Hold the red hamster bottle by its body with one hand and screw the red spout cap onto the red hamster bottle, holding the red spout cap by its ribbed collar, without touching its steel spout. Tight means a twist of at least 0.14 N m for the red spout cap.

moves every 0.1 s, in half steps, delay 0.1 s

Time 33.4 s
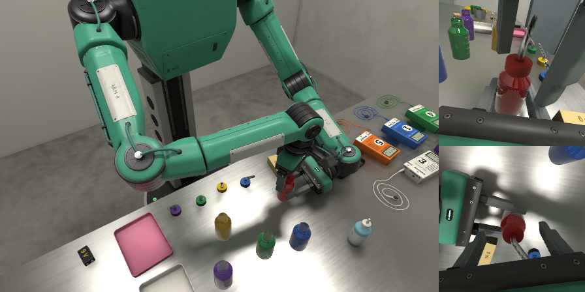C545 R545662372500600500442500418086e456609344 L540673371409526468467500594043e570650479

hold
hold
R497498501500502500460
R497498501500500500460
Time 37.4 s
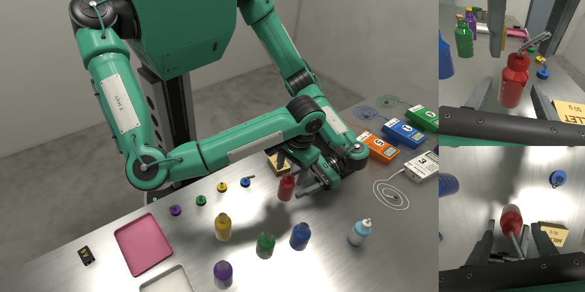C545 R545656372500600500436499577062e457624353 L548670374409526468467500594065e572649480

R499420502e516436468 L560454523
R497428501e511426464 L539464517
R496442498e507432468 L517480507
R496460498e503450477
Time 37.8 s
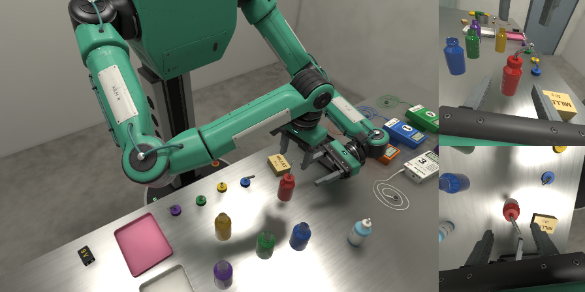C545 R545640372500600500436500577062e460611347 L560662378409526468467500594066e579644484

R496480500e503472488 L496498500
hold
hold
hold
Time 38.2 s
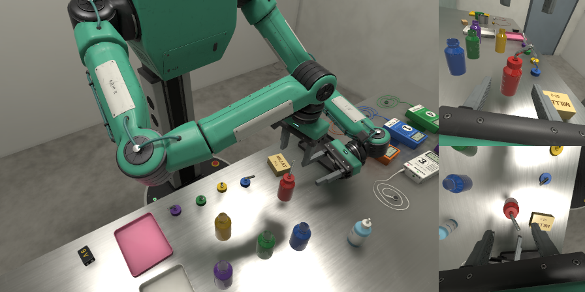C545 R545636372500600500436499577062e460604344 L560662378409526468467500594066e579644484

R497498501
hold
hold
hold
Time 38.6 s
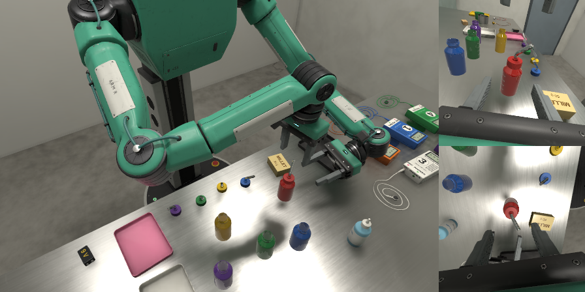C545 R545636372500600500436499577062e460604344 L560662378409526468467500594066e579644484

hold
hold
hold
hold
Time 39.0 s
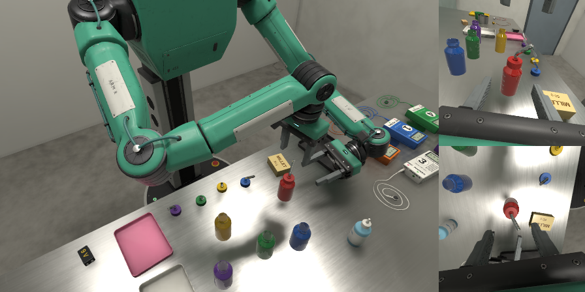C545 R545636372500600500436499577062e460604344 L560662378409526468467500594066e579644484

done
